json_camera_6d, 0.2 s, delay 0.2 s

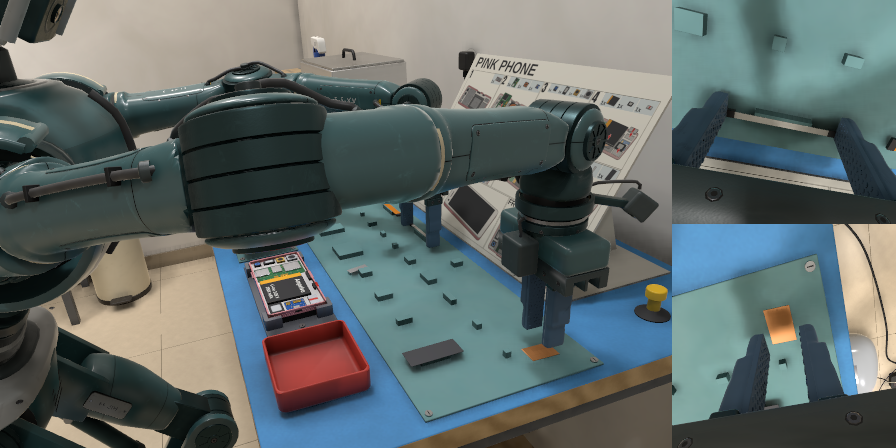R 222 109 549, 9 91 40, 26 36 -89, 25. L 138 7 847, 8 91 41, -31 -36 88, 83. Base. Camera 376, -9 -91 -40
{"right": {"position": [0.222, 0.109, 0.549], "rotation": [0.960, -0.184, 0.209, 0.265, 0.365, -0.893], "gripper": 0.025}, "left": {"position": [0.138, 0.007, 0.847], "rotation": [-0.947, 0.200, -0.252, -0.311, -0.364, 0.878], "gripper": 0.083}, "base": [0.000, 0.000, 0.000]}

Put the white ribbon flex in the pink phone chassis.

{"right": {"position": [0.222, 0.110, 0.549], "rotation": [0.960, -0.184, 0.209, 0.265, 0.365, -0.893], "gripper": 0.025}, "left": {"position": [0.137, 0.001, 0.845], "rotation": [-0.947, 0.200, -0.252, -0.311, -0.364, 0.878], "gripper": 0.080}, "base": [0.000, 0.000, 0.000]}
